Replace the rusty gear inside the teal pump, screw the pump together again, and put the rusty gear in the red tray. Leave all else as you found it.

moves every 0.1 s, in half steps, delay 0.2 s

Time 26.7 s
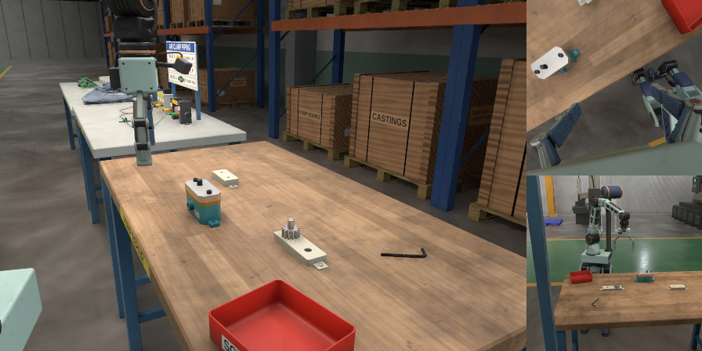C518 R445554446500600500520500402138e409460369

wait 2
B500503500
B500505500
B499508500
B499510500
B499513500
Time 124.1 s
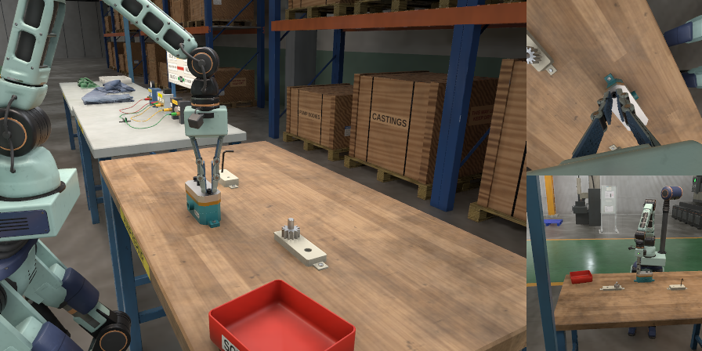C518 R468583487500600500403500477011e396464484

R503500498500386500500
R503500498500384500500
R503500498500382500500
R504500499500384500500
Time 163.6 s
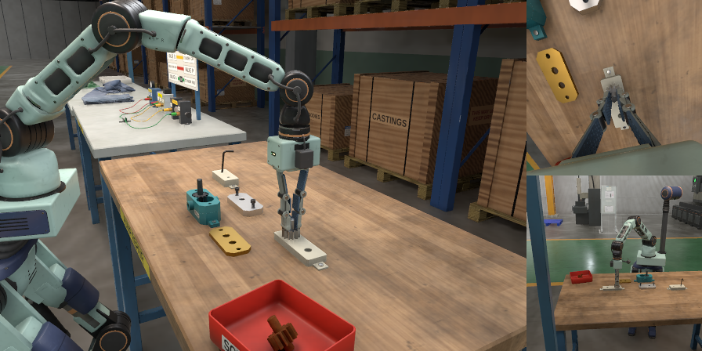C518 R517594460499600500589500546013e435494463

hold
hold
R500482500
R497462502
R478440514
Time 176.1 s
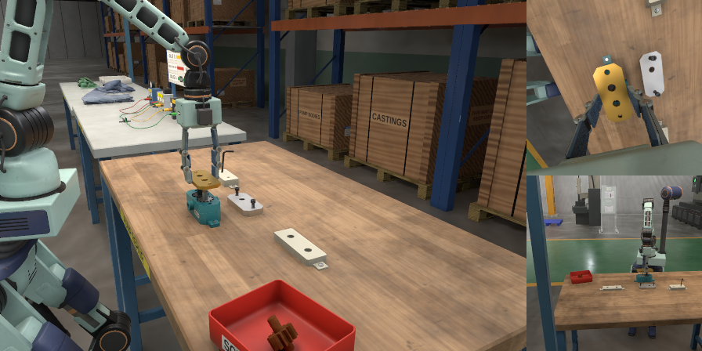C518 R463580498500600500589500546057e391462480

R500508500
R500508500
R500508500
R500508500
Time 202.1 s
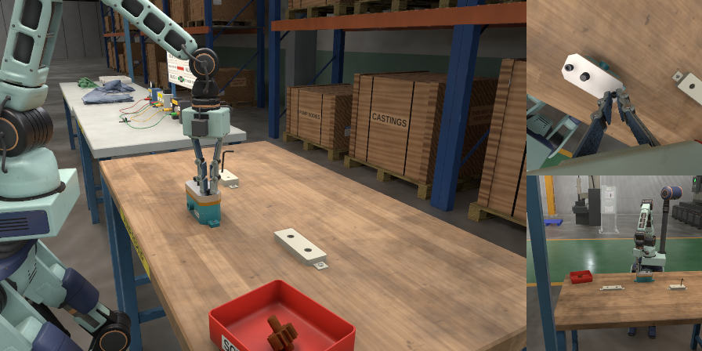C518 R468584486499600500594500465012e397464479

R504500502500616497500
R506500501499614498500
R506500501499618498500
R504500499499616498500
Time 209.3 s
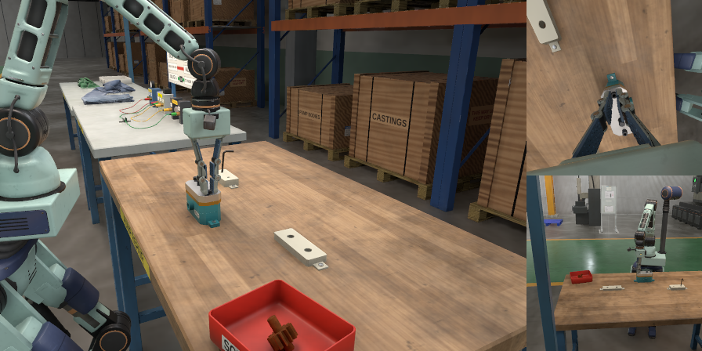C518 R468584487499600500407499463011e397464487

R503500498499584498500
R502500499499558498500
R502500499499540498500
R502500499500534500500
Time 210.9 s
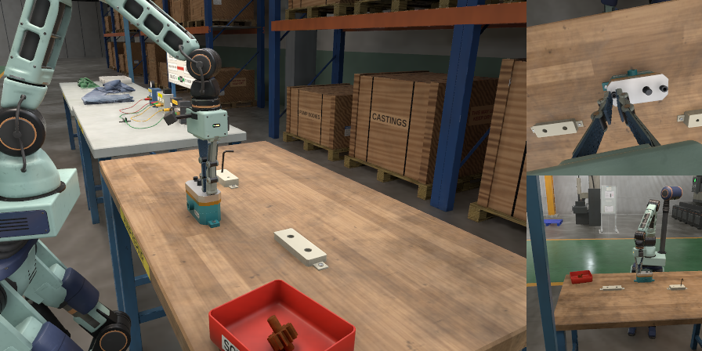C518 R469584486500600500445500583011e396465492

R500500500500500500510
R500500500500500500508
hold
hold
R500492500500498500500
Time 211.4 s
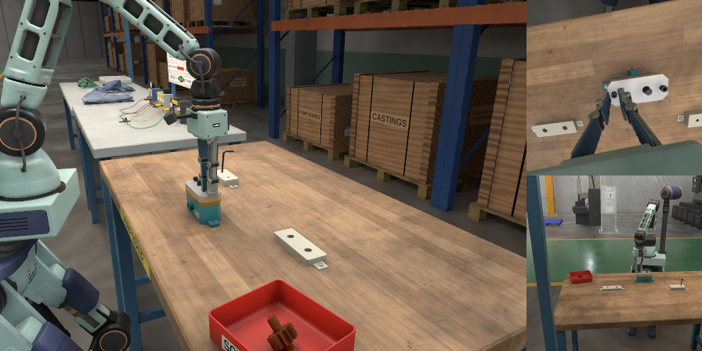C518 R469584486500600500444500583019e396465492

R498474501500492500500
R496464505500472500500
R494470512500434500500
R493484518501406502500
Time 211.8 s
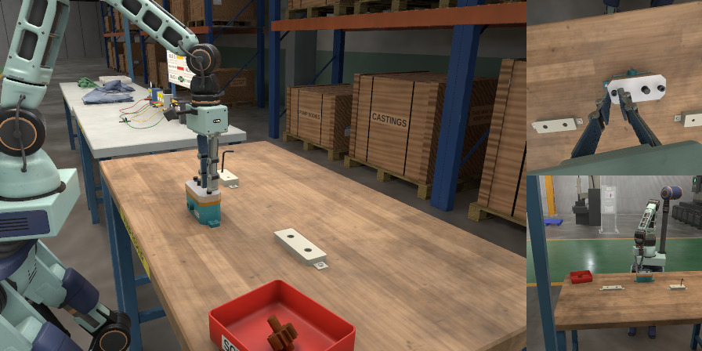C518 R469580487500600500440500580019e395464492

R494492519501394502500
R493496518500390500500
R492496516500388500500
R492498516500390500500
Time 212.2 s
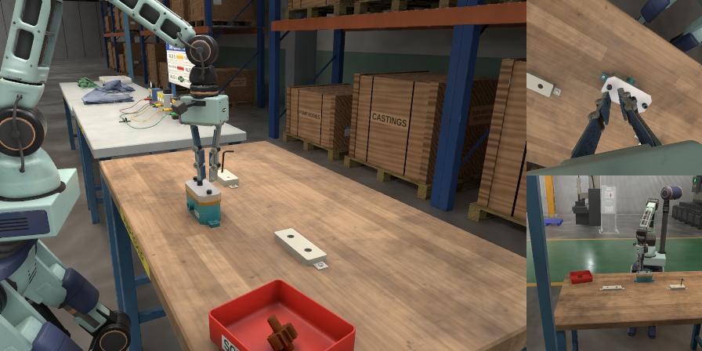C518 R467577490499600500402499522019e392463489

R494498515501388502500
R494498515501390502500
R492500513501390502500
R492500513500388500500
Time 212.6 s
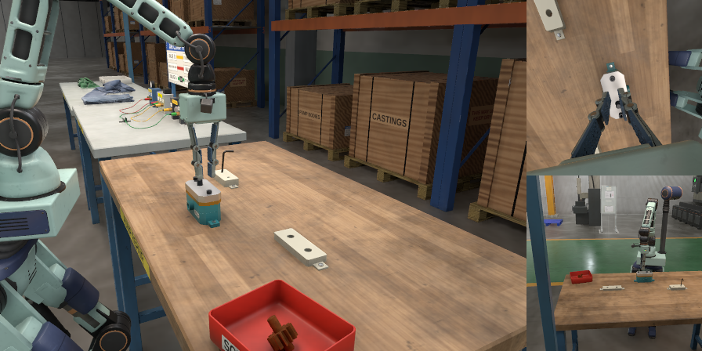C518 R466576494499600500418499442019e390462488

R494500512502390499500
R494500512503390500500
R494500512501388502500
R494500512500388500500
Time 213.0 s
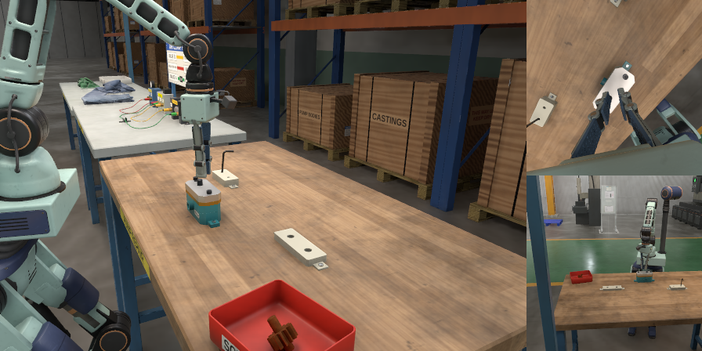C518 R464576496500600500487500401019e389462487

R494500512500388500500
R494500512500392500500
R492500513501392502500
R494500512501390502500
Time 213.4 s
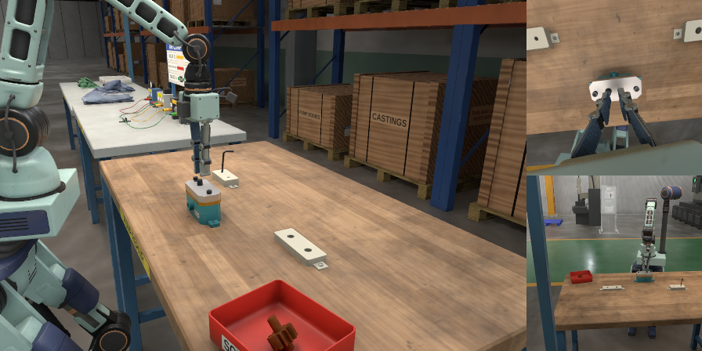C518 R463576499500600500566500425019e389461486

R494500512500390500500
R492502513500388500500
R494502515503388500500
R494502515503390500500
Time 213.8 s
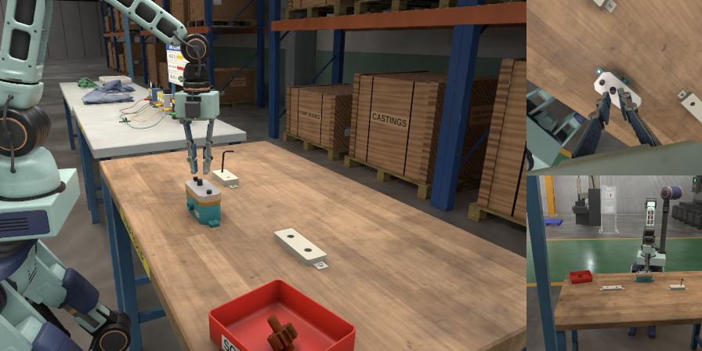C518 R461576502500600499600500498019e388461485

R490504517500388500500
R489506518500390500500
R487510522500398500500
R487518520500418500500
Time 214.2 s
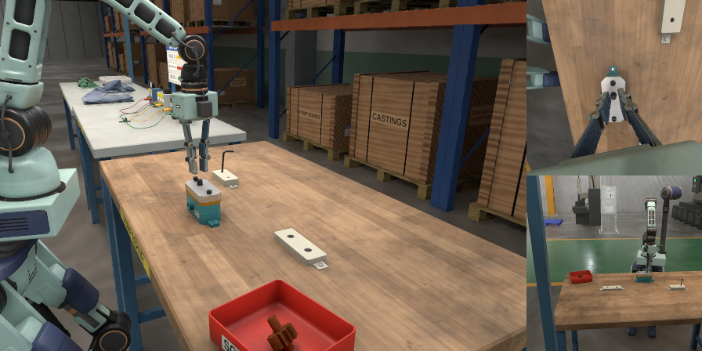C518 R459577506500600500568500573019e388461484

R492528513500450500500
R498530507501480502500
R500518503501494502500
hold
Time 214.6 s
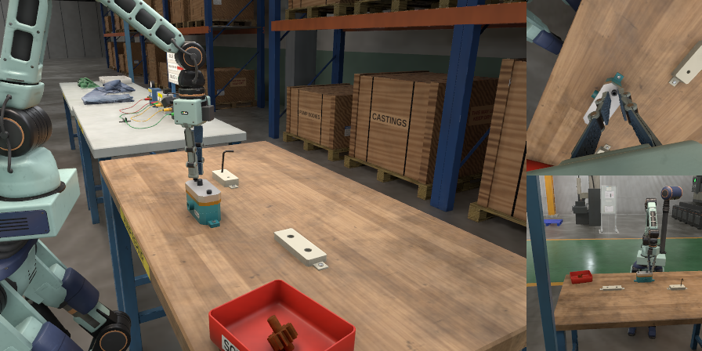C518 R457582509500600500524501597019e389461484

R499500498
hold
R500500500
R500500500500504500490
R500500500499540498500
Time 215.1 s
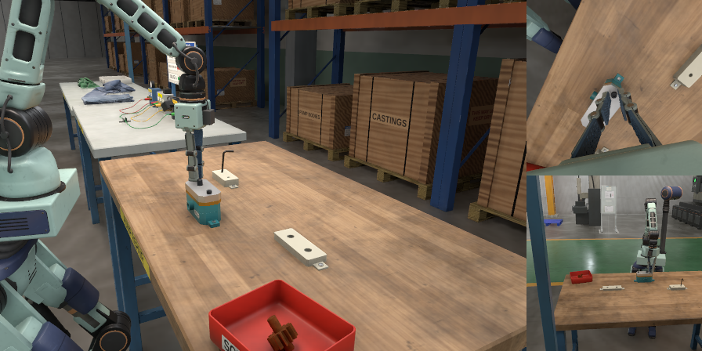C518 R457583509499600500523500597019e391462484

R501500502499586498500
R501500502499610498494
R501500502502616499500
R501500502502618499500
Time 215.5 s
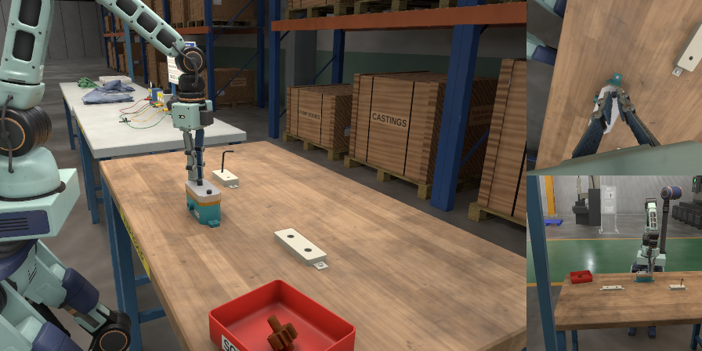C518 R457583509500600500552500585013e390462485

R502500503500618500500
R502500503499614498500
R502500503499616498500
R502500503500616500500
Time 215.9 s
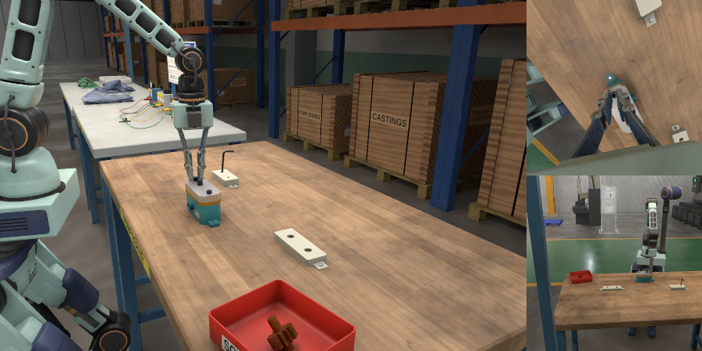C518 R457583509499600500599500516012e390462487

R505500504500616497500
R505500504500618497500
R505500504500616497500
R507500502499616498500
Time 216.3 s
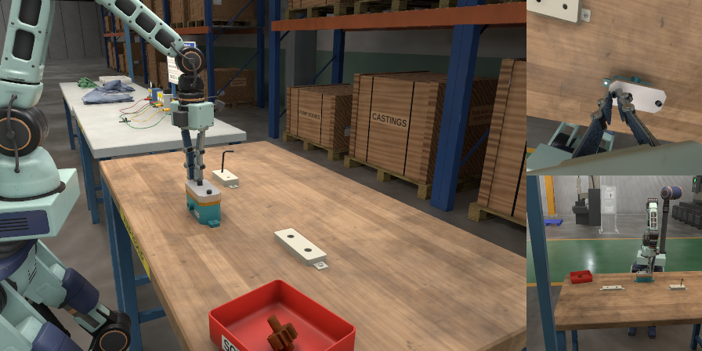C518 R456583509500600500575500434012e389462488

R507500502499618498500
R506500501499616498500
R506500501500616497500
R506500501499614498500
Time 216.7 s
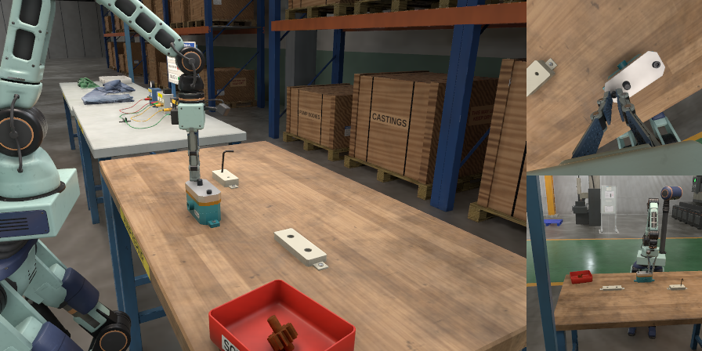C518 R456583509499600500498500400012e389462490

R506500501499618498500
R504500499499618498500
R504500499499616498500
R504500499499616498500
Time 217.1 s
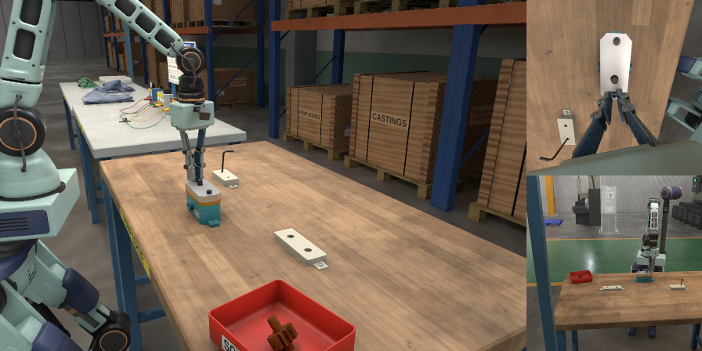C518 R456583509499600500422500438012e388462491

R504500499499614498500
R503500498499614498500
R503500498499610498510
R502500499497540500506
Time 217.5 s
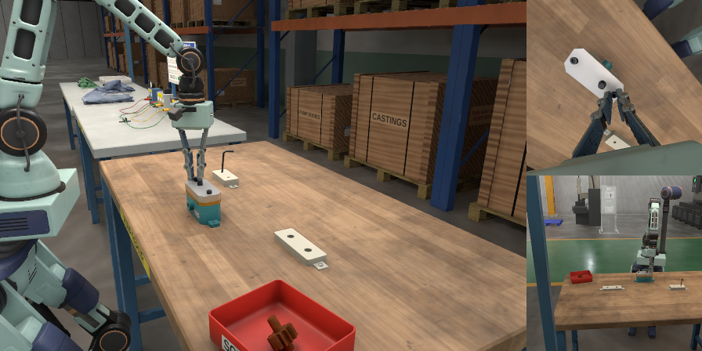C518 R457583509500600501402499520012e388462493

R502500499499444498500
R500500500500396500500
R500500500500386500500
R500500500500384500500
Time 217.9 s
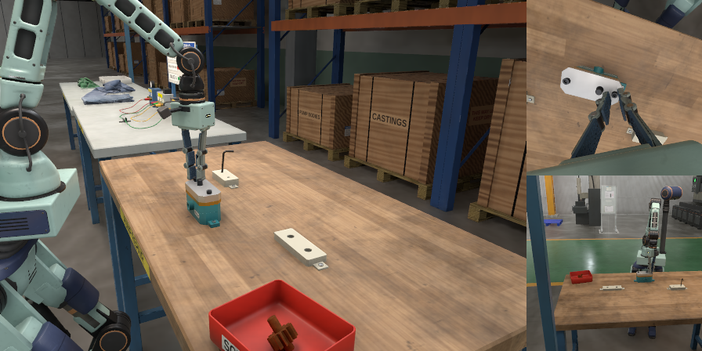C518 R457584509500600500410500543018e388462493

R500500500500384500500
R500500500500382500500
R500500500500386500500
R500500500500384500500
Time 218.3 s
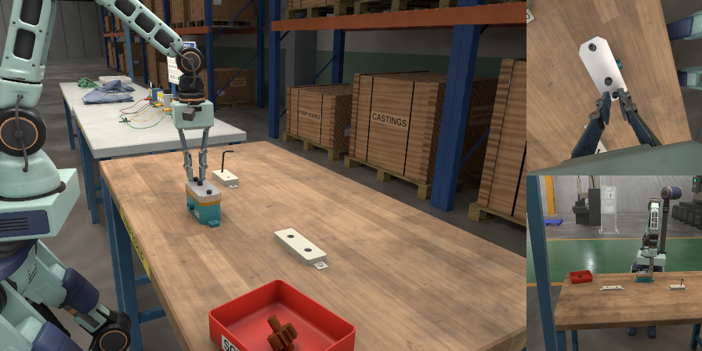C518 R457583509500600500409500459018e388462491

R500500500500384500500
R500500500500384500500
R500500500498382501500
R500500500498386501500
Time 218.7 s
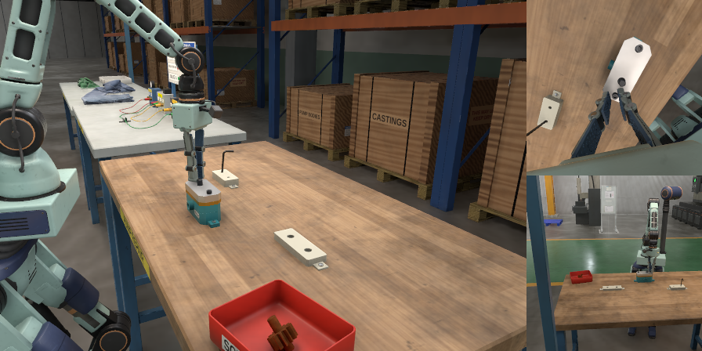C518 R457583509500600500472500404018e389462490

R500500500501384502500
R500500500501384502500
R500500500500386500500
R500500500500382500500
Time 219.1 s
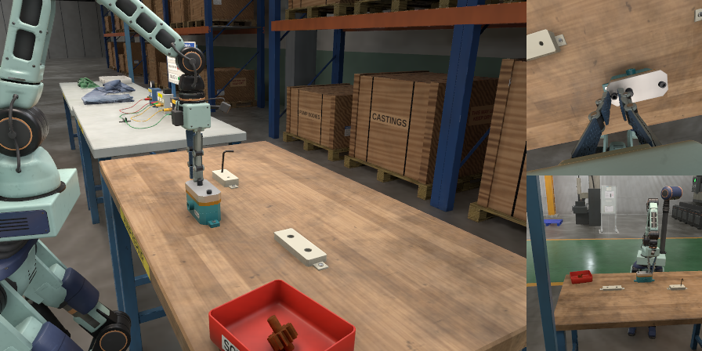C518 R457583509500600500557500418018e389462488

R499500498500382500500
R500500500500386500500
R500500500500386500500
R500500500500386500500
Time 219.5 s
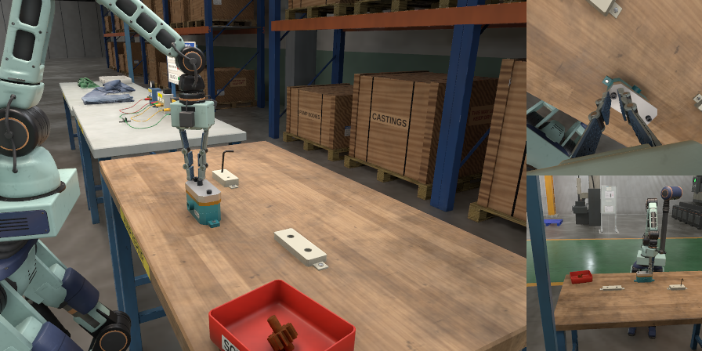C518 R457583509500600500600500490018e390462487

R500500500500382500500
R500500500501382502500
R500500500501390502500
R502500499500424500500
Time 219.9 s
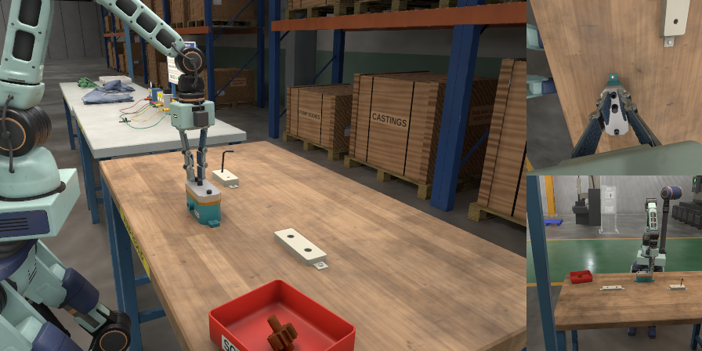C518 R457583509500600500571500570018e390462485

hold
R500500500500494500500
hold
hold
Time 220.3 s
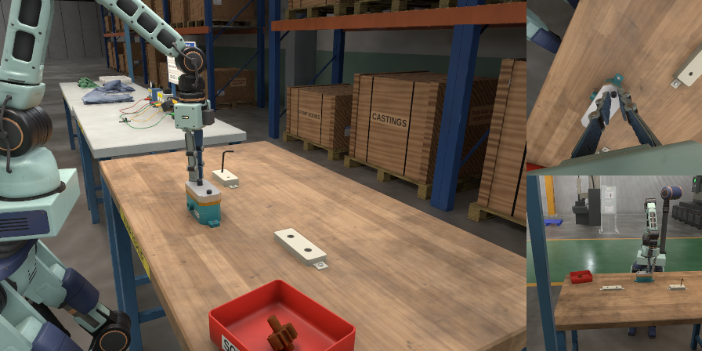C518 R457583509500600500524500597018e391462484

R500500500500550500491
R500500500500598500500
R498500501499612498500
R500500503499616498495
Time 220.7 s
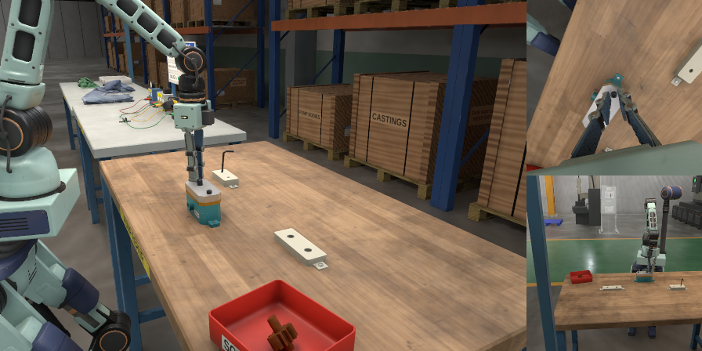C518 R457583509500600500538500593017e391462484

R500500503500616500500
R502500503502614499500
R502500503502616499500
R504500505500616500500
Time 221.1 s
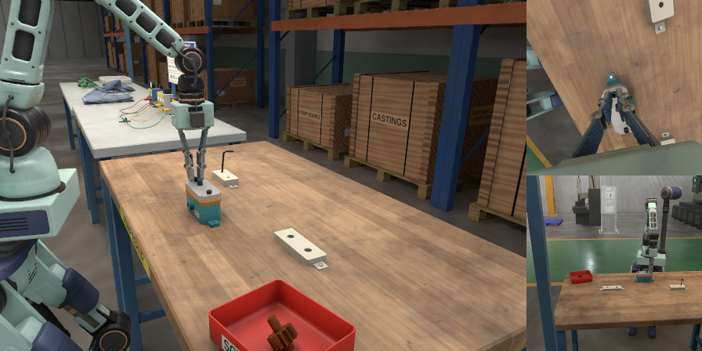C518 R457583509500600500595500532012e390462486

R504500505500616500500
R504500505500618497500
R505500504500616497500
R505500504500616497500
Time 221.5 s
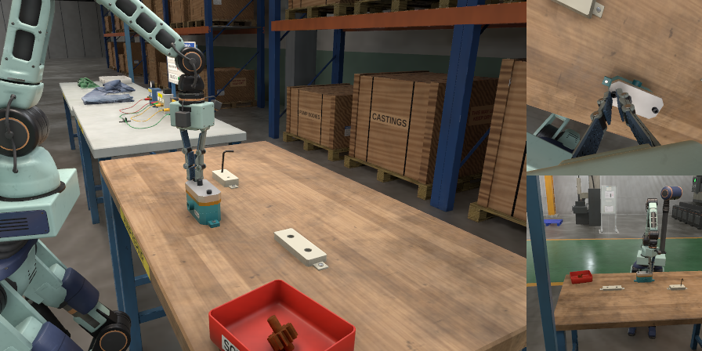C518 R456583509499600499586500448012e390462487

R507500502500616497500
R507500502500616497500
R507500502499616498500
R508500501499614498500
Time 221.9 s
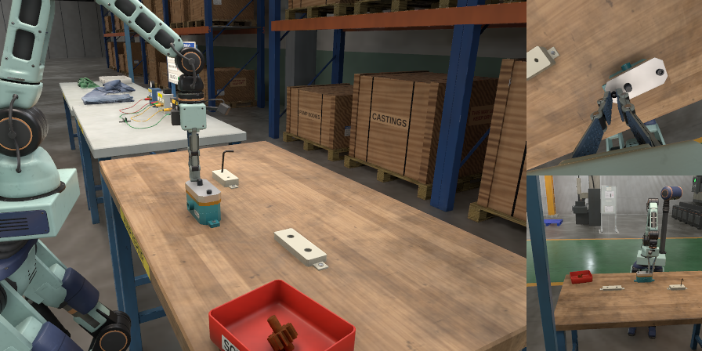C518 R456584509499600500515500401012e389462489

R507500500499614498500
R507500500498616497500
R506500498498616497500
R506500498499614498500
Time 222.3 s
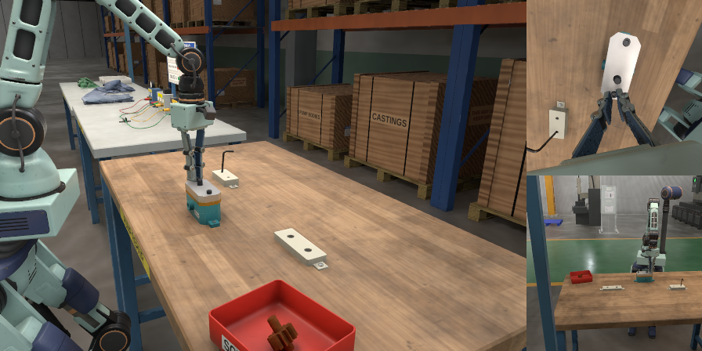C518 R456584509499600500434499425012e389462491

R506500498499614498500e495500514
R503500498499616498500
R503500498499616498500
R503500498499602498510
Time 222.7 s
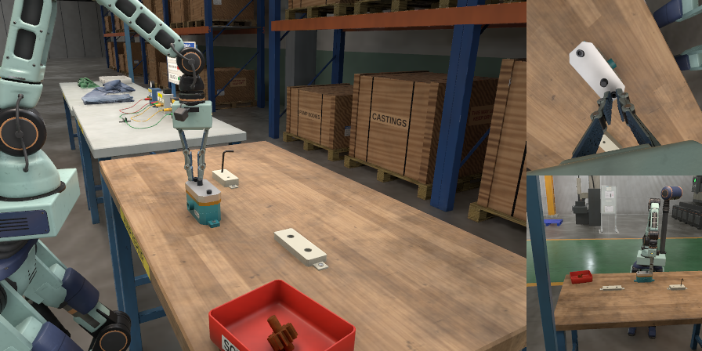C518 R457584509499600500400499502012e388462493

R502500499499520498507
R502500499499434498500
R500500500500390500500
R500500500500384500500
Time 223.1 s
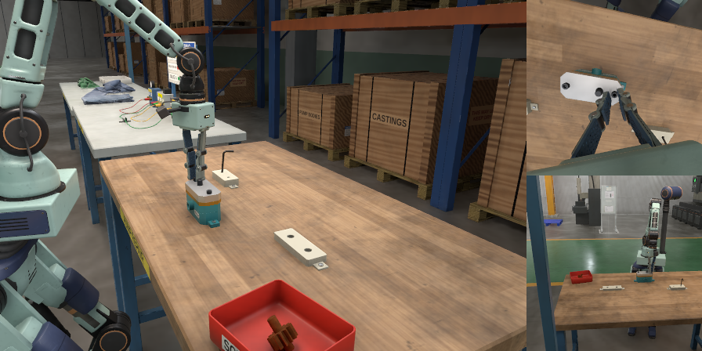C518 R457584509500600500417500556019e388462494

R500500500500384500500
R499500498500384500500
R500500500500384500500
R500500500500386500500
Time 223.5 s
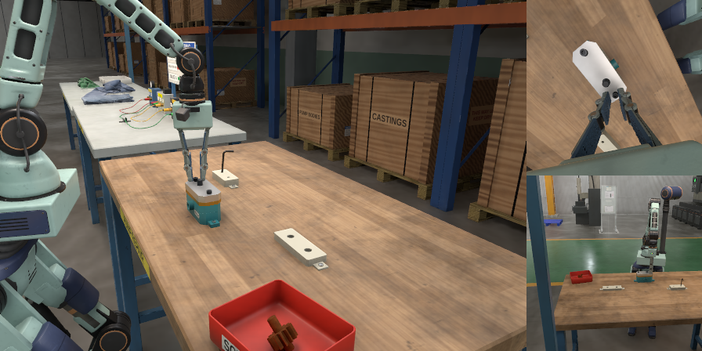C518 R457584509500600500403500476019e388462492

R500500500500384500500
R500500500501382502500
R500500500500386503500
R500500500500384500500
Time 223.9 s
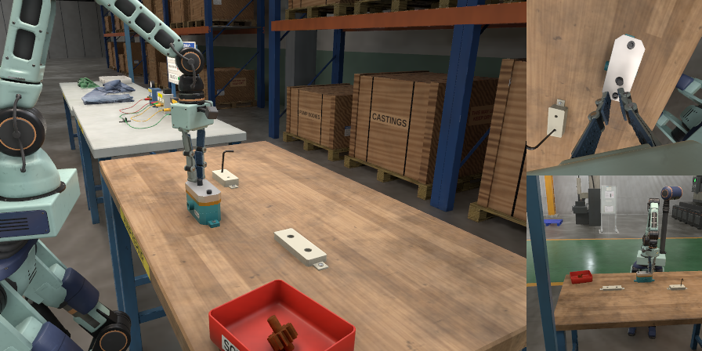C518 R457584509501600500457500410019e388462490

R500500500500382500500
R499500498500384500500
R500500500500384500500
R500500500500386500500
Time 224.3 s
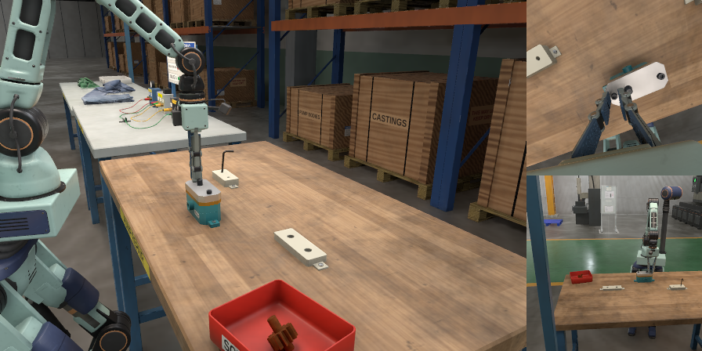C518 R457584509500600500541500409019e389462489

R500500500500386500500
R500500500500384500500
R500500500500382500500
R500500500500386500500
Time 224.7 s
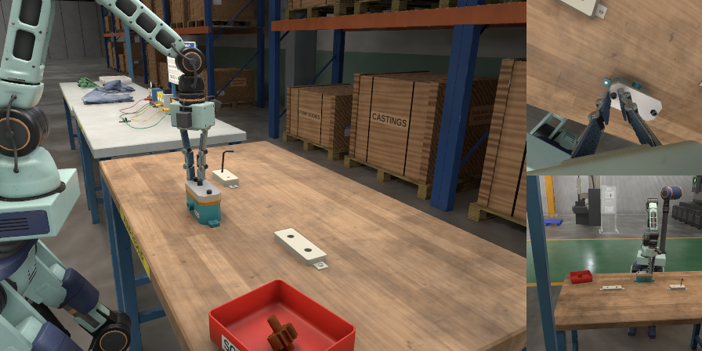C518 R457584509500600500596500472019e390462487

R500500500500386500500
R500500500500382500500
R500500500500382500500
R500500500500394500500
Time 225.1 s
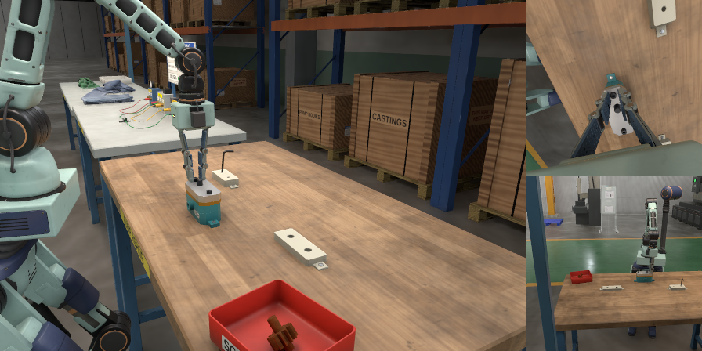C518 R457584509500600500583500556019e390462486

R500500500500434500500
hold
hold
R500500500500500500500
